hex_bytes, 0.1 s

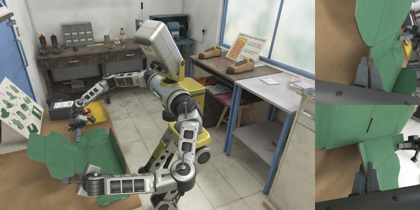R -419 683 895, 14 50 -86, 73 -64 -25, 2. L -318 683 657, -52 50 69, 32 -64 70, 2. Base. Camera 1563, -1 48 88, 100 1 0

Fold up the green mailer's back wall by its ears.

8148297E676777C6ACFFF7EC8287E4775886940FFE800800800
